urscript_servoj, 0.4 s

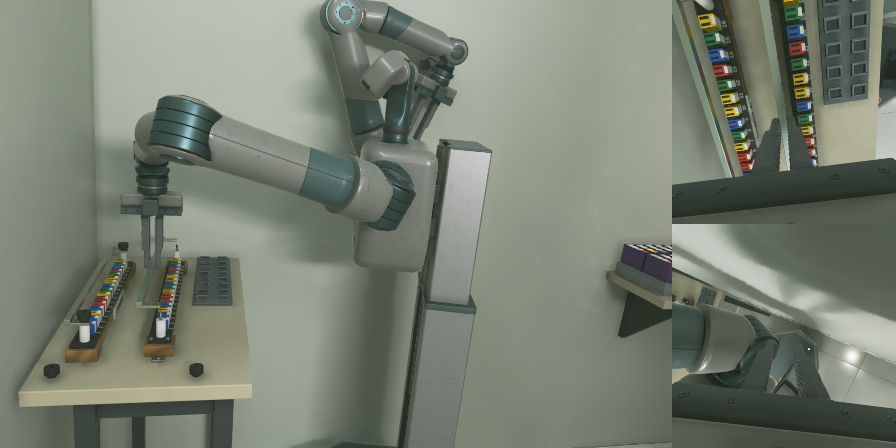R joints 155 -8 16 132 9 92 77, -7 -304 416, 33 -6 -94, -83 -50 -26, 30. L joints 113 36 -115 106 -75 75 -10, 584 185 108, 0 0 -100, -96 -27 0, 11. Torso joints 686. Base. Camera 106 1353 545, 5 -97 -25, -99 -8 9
servoj([2.7068, -0.1373, 0.2745, 2.3032, 0.1489, 1.6003, 1.3496]) # right
rq_move(194) # right
servoj([1.9656, 0.6248, -2.0048, 1.8556, -1.3114, 1.3030, -0.1674]) # left
rq_move(232) # left
set_torso([0.686])
set_base([0.000, 0.000, 0.0000])

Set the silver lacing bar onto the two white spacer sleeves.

servoj([2.7071, -0.1372, 0.2745, 2.3017, 0.1489, 1.6017, 1.3499]) # right
servoj([1.9671, 0.6269, -2.0079, 1.8893, -1.3157, 1.2928, -0.1383]) # left
rq_move(255) # left
set_base([0.000, 0.000, -0.0001])
